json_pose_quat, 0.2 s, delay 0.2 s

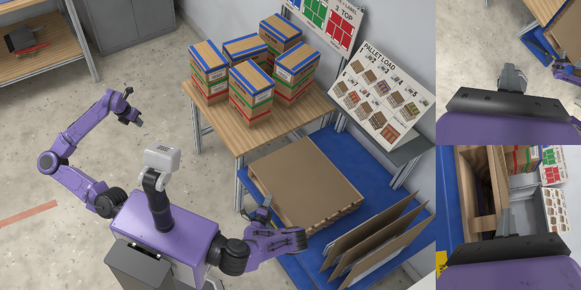R 560 -224 -4, 100 2 0, 0 0 100, 0. L 447 362 389, 34 -19 -92, -7 -98 18, 0. Base. Camera -400 -431 1705, 54 27 -80, 43 -90 -2
{"right": {"position": [0.560, -0.224, -0.004], "rotation": [0.496, 0.494, 0.504, 0.506], "gripper": 0.000}, "left": {"position": [0.447, 0.362, 0.389], "rotation": [0.093, 0.980, -0.019, 0.173], "gripper": 0.000}, "base": [0.000, 0.000, 0.000]}

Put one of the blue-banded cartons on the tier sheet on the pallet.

{"right": {"position": [0.545, -0.214, 0.085], "rotation": [0.496, 0.493, 0.505, 0.506]}, "left": {"position": [0.446, 0.362, 0.389], "rotation": [0.093, 0.980, -0.019, 0.174]}}
